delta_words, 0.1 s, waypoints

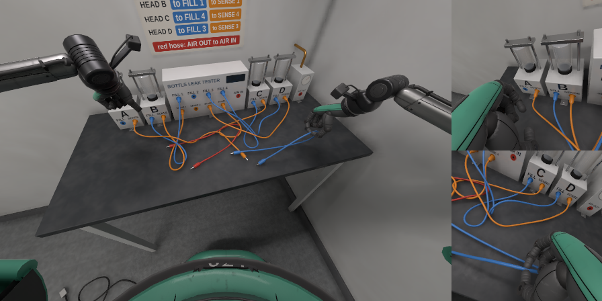R 297 389 384, -19 95 -24, -18 21 96, 0, tips 18 37 106, 20 53 108, 6 45 62, -10 44 55, -22 42 50. L -297 303 423, 15 96 22, 82 0 -58, 14, tips 17 -27 106, 17 -67 107, 7 -44 74, -10 -40 66, -21 -39 60. Base. Head 0 47. Camera 1350, 0 78 63, 100 0 0

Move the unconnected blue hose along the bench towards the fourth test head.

R right 10 down 10 away 5 tipaway 0 open 1t501512493i501488492m500500500r500500500l501499500 L away 1 tipaway 0 open 1t500500500i500500500m500500500r500500499l499500500 E498497
